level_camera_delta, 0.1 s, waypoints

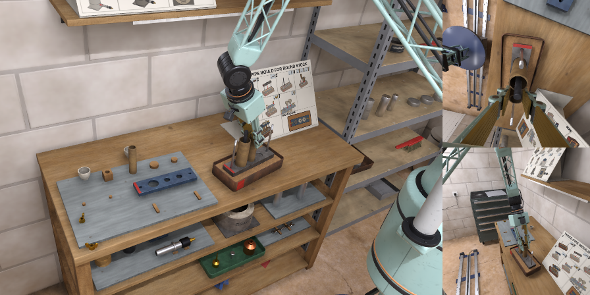R 209 798 1147, 34 90 28, -65 1 76, 34. Camera 947, 7 59 80, 99 -11 0

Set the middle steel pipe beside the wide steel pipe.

R500498500501500501512
